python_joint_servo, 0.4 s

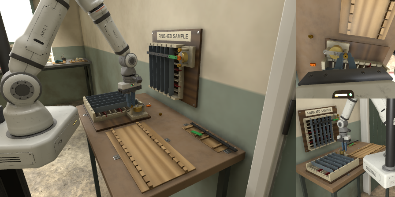R joints -35 26 123 -1 30 86, 416 245 77, 1 0 -100, -77 -63 0, 14. Torso joints 518. Base. Camera 493 -622 423, 1 94 -34, 100 -2 -3
arm.servo_j([-0.607, 0.455, 2.151, -0.013, 0.531, 1.502])
arm.gripper.move(0.014)
torso.move(0.518)
base.move(0.000, 0.000, 0.000)

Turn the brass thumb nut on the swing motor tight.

arm.servo_j([-0.606, 0.456, 2.150, -0.010, 0.531, 1.435])
arm.gripper.move(0.000)
